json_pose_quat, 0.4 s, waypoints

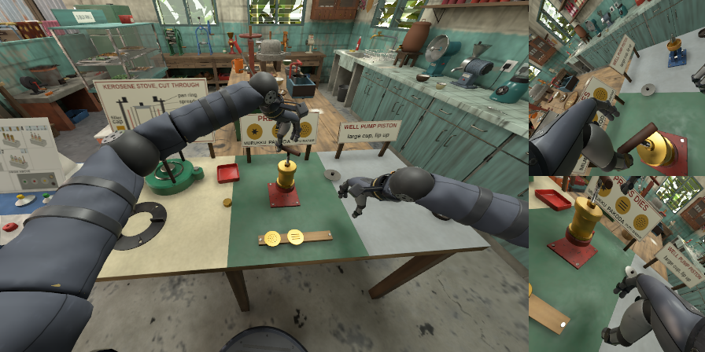R 510 -243 112, 0 0 -100, 98 20 0, 64, tips 15 7 124, 24 86 125, 6 86 125, -10 40 66, -21 39 59. L 655 -34 244, 4 0 -100, -79 61 -3, 71, tips 15 -4 124, 24 -90 125, 6 -90 125, -10 -40 62, -22 -39 57. Base. Camera 133 6 568, 73 5 -68, 7 -100 0
{"right": {"position": [0.510, -0.243, 0.112], "rotation": [0.002, -0.634, -0.773, 0.000], "gripper": 0.064, "thumb": [0.015, 0.007, 0.124], "index": [0.024, 0.086, 0.125], "middle": [0.006, 0.086, 0.125], "ring": [-0.010, 0.040, 0.066], "little": [-0.021, 0.039, 0.059]}, "left": {"position": [0.655, -0.034, 0.244], "rotation": [0.017, -0.444, 0.896, -0.008], "gripper": 0.071, "thumb": [0.015, -0.004, 0.124], "index": [0.024, -0.090, 0.125], "middle": [0.006, -0.090, 0.125], "ring": [-0.010, -0.040, 0.062], "little": [-0.022, -0.039, 0.057]}, "base": [0.000, 0.000, 0.000]}

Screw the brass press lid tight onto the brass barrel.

{"left": {"position": [0.670, -0.068, 0.244], "rotation": [0.018, -0.444, 0.896, -0.009], "thumb": [0.016, -0.004, 0.125], "index": [0.023, -0.090, 0.125], "ring": [-0.010, -0.040, 0.065], "little": [-0.021, -0.039, 0.060]}, "base": [0.000, 0.000, 0.001]}
